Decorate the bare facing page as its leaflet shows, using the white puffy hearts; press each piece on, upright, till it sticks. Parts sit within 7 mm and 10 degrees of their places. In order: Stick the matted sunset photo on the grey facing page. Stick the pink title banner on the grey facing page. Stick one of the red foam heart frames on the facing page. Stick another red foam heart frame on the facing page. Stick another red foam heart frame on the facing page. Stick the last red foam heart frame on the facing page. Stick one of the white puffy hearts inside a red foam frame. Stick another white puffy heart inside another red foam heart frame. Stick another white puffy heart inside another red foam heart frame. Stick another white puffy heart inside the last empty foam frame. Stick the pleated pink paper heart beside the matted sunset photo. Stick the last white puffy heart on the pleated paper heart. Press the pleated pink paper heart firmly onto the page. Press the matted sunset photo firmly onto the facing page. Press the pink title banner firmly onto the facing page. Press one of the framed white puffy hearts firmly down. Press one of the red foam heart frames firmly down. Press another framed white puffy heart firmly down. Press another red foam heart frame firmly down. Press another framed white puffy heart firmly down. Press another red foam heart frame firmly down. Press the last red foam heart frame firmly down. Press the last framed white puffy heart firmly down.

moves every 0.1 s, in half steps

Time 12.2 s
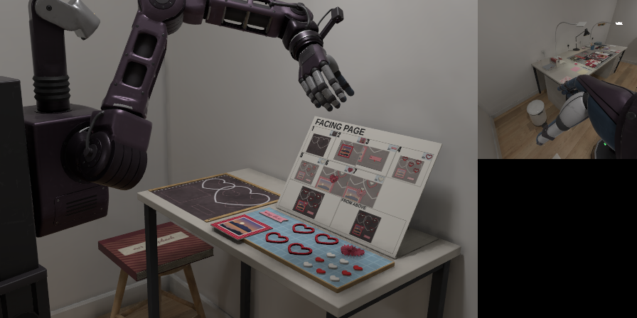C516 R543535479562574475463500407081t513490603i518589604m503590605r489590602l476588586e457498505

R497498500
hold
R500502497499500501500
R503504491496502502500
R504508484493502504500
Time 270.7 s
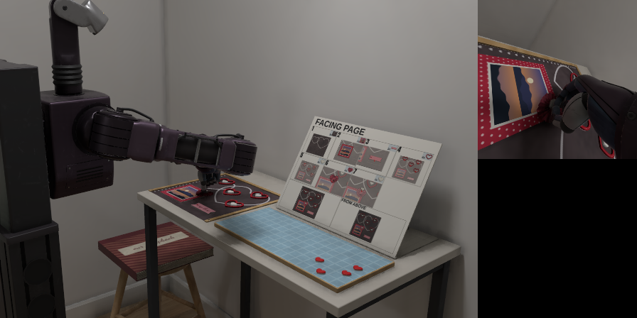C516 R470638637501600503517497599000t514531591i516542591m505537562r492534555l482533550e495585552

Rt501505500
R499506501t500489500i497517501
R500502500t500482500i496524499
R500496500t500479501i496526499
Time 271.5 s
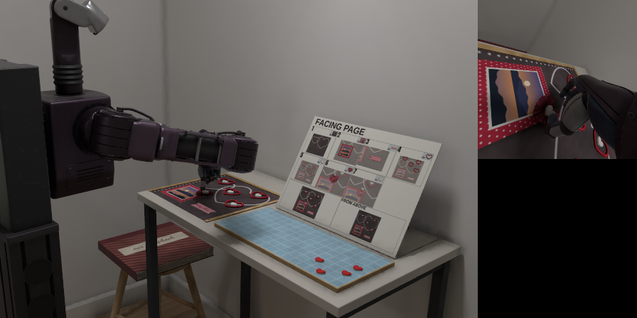C516 R470635637501600502517498599022t514516590i513566590m505537562r492534555l482533550e495583552

R497478500
R497486500
hold
hold
hold
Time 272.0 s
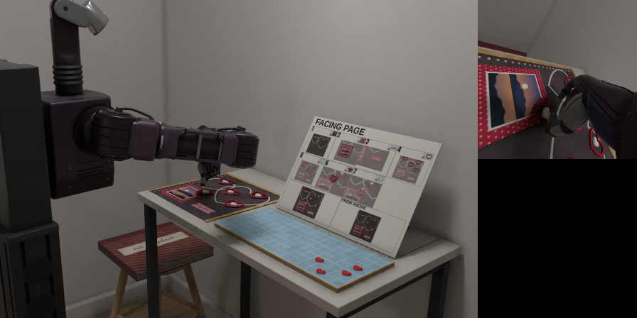C516 R470632637501600502517498599018t514518590i514561591m505537562r492534555l482533550e496580553

R499504499500490500500t500498500i500498500
R497510497500480500500t500501499i501496499m500500498r500500499l501500499
R497514497500474500500t500499500i500499500m500500501r499500500l501500500
R497518497500474500500t500503499i500497499m500500499r500500499l500500499
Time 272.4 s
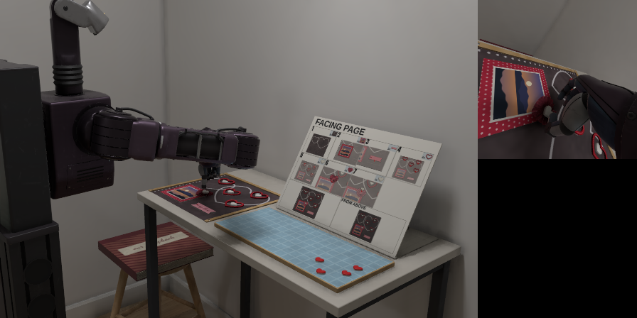C516 R470634637500600502505498600017t514518590i515558591m505537561r492534555l482533550e497581551

R496518496500478500500t500500501i499502501m500500501r500500501l500500501
R496518496500486500500
R497514497
R497512500500498500500
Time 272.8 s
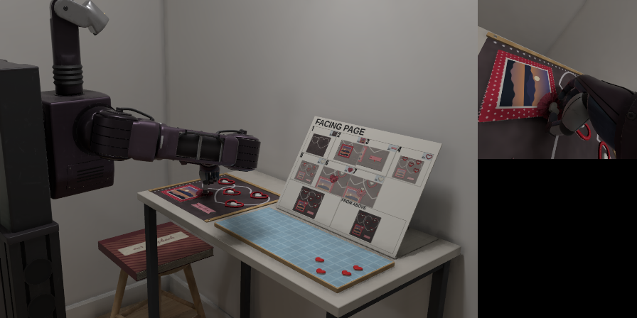C516 R470637636500600502494498600017t514518591i514560592m505537562r492534556l482533550e497582551

R497508500
R497506500
hold
hold
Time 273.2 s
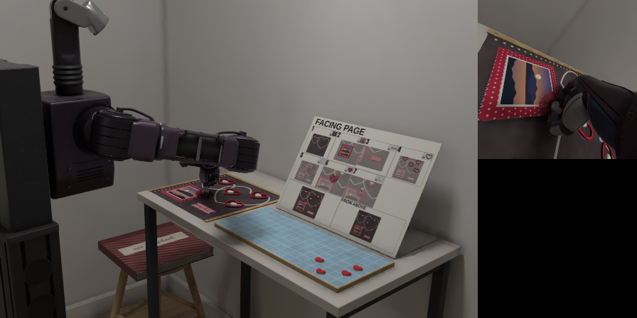C516 R470639636500600502494498600018t514518591i514560592m505537562r492534556l482533550e497583551

hold
Rt501505500i501495500
hold
Ri501495500
Ri500495500
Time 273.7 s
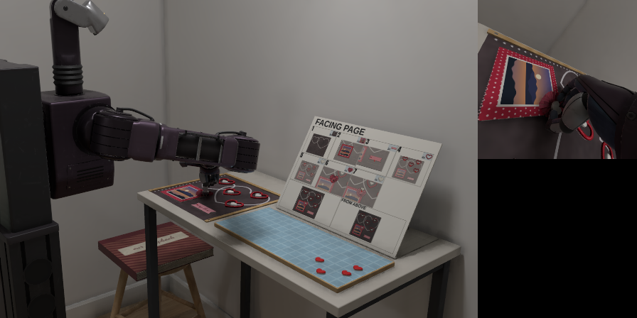C516 R470639636500600502494498600011t515523591i515555592m505537562r492534556l482533550e496583551

Ri500495500
Rt499498500i500495500
Rt499496500i501495500
Rt500501499i501499499l500500499
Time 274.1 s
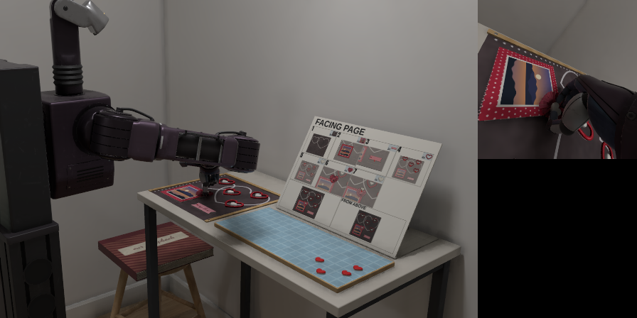C516 R470639636500600502494498600010t514521591i515551592m505537562r492534556l482533550e496583551

Rt501505498i501497498m500500498r500500498l500500498
Rm500500497l501500498
Rt500505499i500495498r500500497l501500498
Rt500504499m500500497l501500498
